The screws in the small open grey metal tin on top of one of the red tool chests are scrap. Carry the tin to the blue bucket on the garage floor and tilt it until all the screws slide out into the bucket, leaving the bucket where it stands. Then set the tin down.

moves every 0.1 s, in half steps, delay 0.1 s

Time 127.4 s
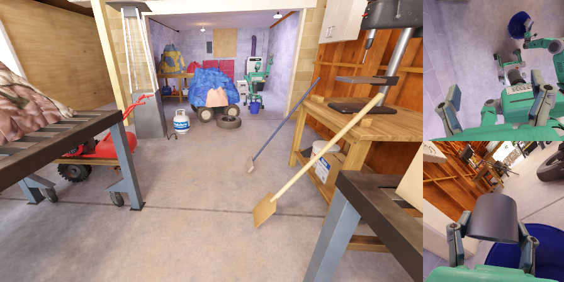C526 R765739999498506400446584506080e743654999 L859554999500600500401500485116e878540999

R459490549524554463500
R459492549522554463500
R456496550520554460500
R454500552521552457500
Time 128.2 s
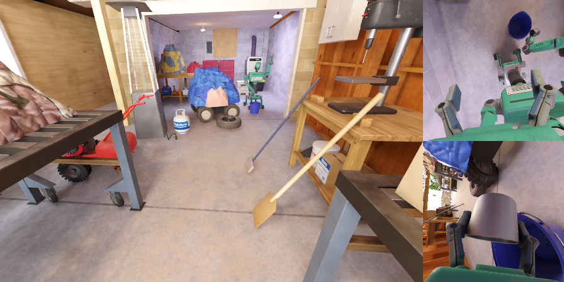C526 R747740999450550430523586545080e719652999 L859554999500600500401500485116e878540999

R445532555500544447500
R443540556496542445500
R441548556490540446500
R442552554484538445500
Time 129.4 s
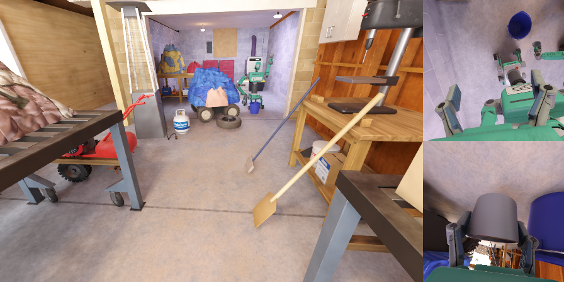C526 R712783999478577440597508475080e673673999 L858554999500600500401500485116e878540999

R488602529496514489500
R492602525499512496500
R497602522500510498500
R499600522500508500500
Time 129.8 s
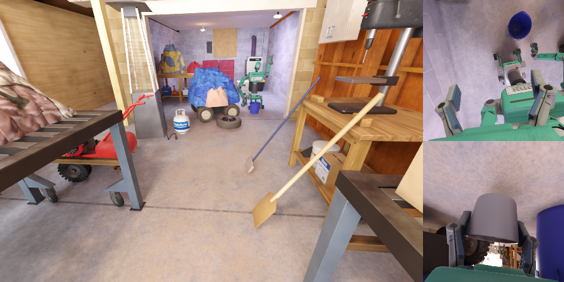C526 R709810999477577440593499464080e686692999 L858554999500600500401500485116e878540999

R497588518500506500500
R498574514500506500500
R499550510
R499526506
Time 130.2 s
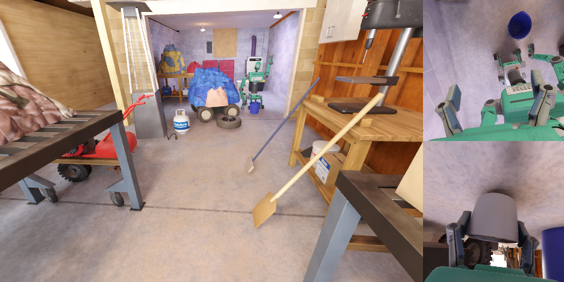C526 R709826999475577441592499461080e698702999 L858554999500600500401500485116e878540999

R498510502502502500500
hold
hold
hold
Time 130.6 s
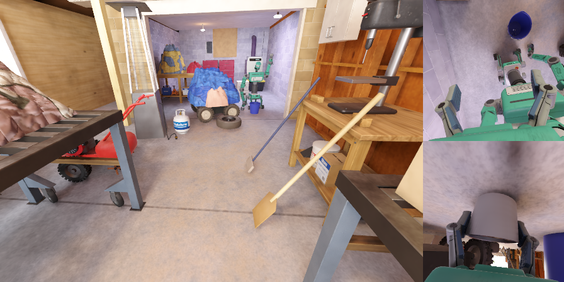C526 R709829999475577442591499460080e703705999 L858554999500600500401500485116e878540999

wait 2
R500498500
R500502500
R500506500
R500508500
R500508500
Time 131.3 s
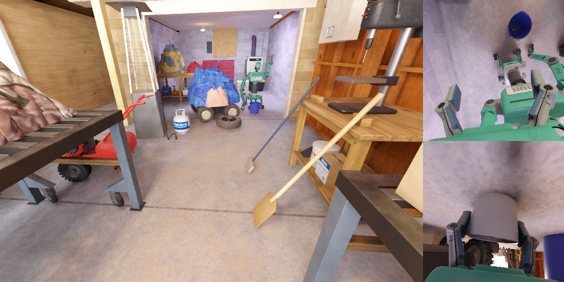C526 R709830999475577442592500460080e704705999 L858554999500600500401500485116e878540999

R500496500
hold
hold
hold
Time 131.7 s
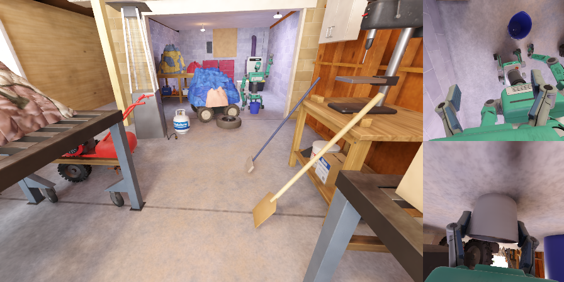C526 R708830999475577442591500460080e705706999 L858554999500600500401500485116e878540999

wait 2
R500496500500500500536
hold
R500496500498500502500
hold
R502496502500500500500
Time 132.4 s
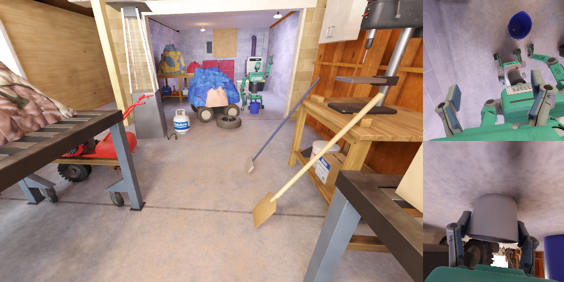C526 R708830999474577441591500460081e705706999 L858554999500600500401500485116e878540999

hold
R500498500
hold
R500496500
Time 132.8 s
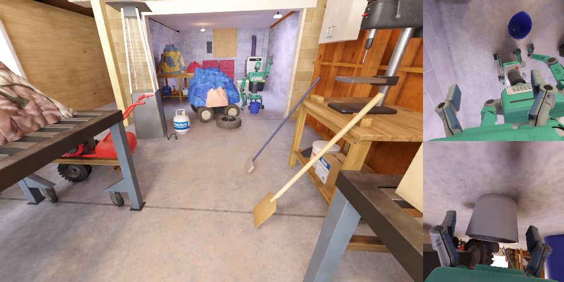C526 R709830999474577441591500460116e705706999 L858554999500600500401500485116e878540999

R502490502
R502480502
R501464504
R499448506
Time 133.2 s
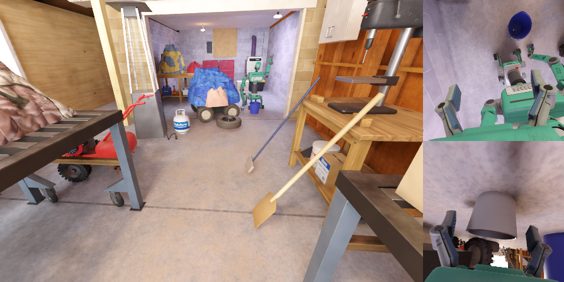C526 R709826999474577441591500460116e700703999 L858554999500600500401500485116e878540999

R503432508
R505420509
R505414509
R503414510
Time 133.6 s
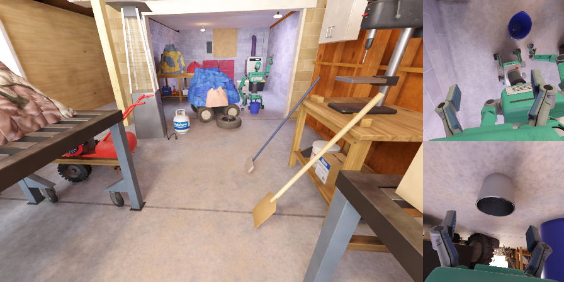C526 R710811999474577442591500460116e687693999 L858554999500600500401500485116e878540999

R503424508
R503434508
R503450507
R501468504
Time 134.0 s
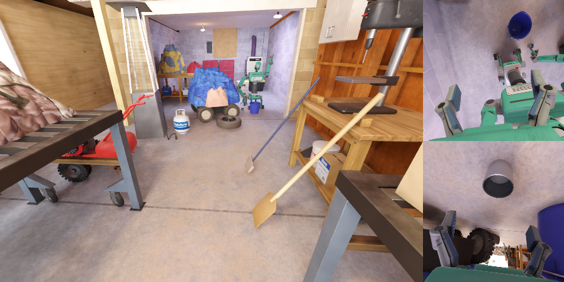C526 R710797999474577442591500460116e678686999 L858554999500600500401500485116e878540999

R502484502
hold
hold
hold
